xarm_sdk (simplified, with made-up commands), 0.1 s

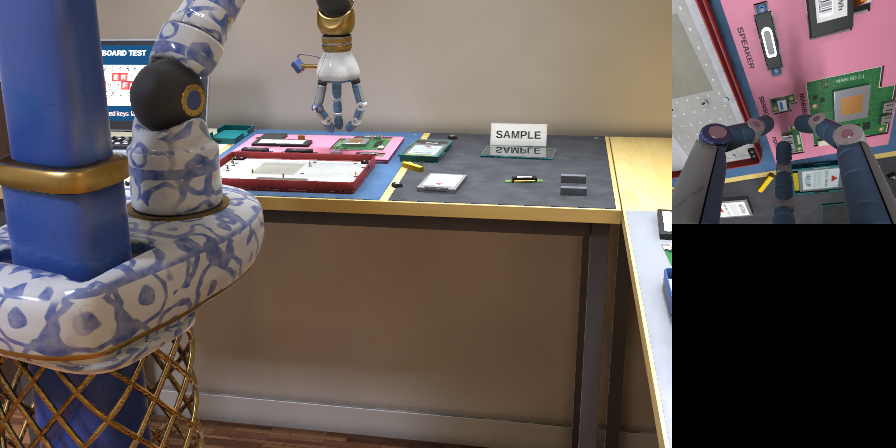R 597 16 873, 2 1 -100, 90 -43 1, 26, tips 0 -21 146, 18 11 147, -18 10 146. Base. Camera -1002 -907 1261, 82 48 -31, 50 -87 -3
arm.set_servo_cartesian([596.9, 15.6, 872.7, 179.2, -0.9, 64.6])
arm.set_gripper_position(156)
arm.move_thumb(0.0, -20.8, 146.4)
arm.move_index(18.4, 10.7, 146.8)
arm.move_middle(-18.2, 10.3, 146.4)
base.move(0.0, 0.0, 0.0)

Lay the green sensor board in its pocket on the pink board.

arm.set_servo_cartesian([592.0, 18.2, 917.5, 174.5, -3.8, 58.8])
arm.set_gripper_position(289)
arm.move_thumb(0.0, -34.8, 146.4)
arm.move_index(30.4, 17.7, 146.8)
arm.move_middle(-30.2, 17.3, 146.4)
base.move(0.1, -0.1, 0.0)
